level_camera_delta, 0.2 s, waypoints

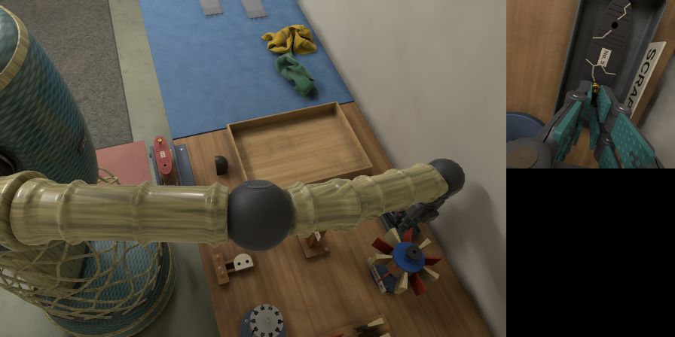R 462 942 434, 1 100 0, 95 0 30, 10. Base. Camera 983, 4 85 53, 100 -5 0

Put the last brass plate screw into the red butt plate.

R499493500500500500498 B500500500
